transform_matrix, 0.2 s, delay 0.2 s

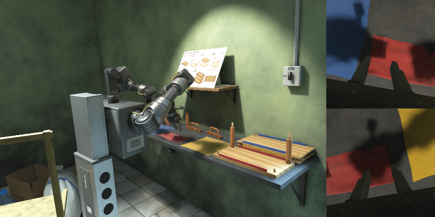R 535 -49 894, 37 -6 -93, -17 -98 0, 43. L 570 145 895, 37 -6 -93, -17 -98 -1, 42. Base. Camera -683 -1139 1368, 69 70 -19, 70 -71 -6
right matrix: 0.913 -0.174 0.369 0.535 -0.161 -0.985 -0.064 -0.049 0.375 -0.002 -0.927 0.894; gripper: 0.043
left matrix: 0.911 -0.173 0.374 0.570 -0.162 -0.985 -0.060 0.145 0.379 -0.006 -0.926 0.895; gripper: 0.042
base: 0.000 0.000 0.000

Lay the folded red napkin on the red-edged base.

right matrix: 0.884 -0.331 0.332 0.531 -0.318 -0.943 -0.092 -0.048 0.343 -0.024 -0.939 0.887
left matrix: 0.937 -0.016 0.348 0.566 -0.005 -0.999 -0.032 0.146 0.348 0.028 -0.937 0.888
